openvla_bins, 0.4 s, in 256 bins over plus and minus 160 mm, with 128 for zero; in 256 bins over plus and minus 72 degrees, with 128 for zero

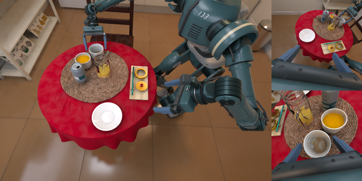R -243 -262 890, 5 95 32, -99 8 -10, 104. L 100 21 534, -68 10 73, 42 -76 50, 110. Base. Camera 706, 5 -52 -85

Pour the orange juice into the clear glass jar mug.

99 142 77 131 139 143 242 128 128 128 128 128 128 255 128 128 128
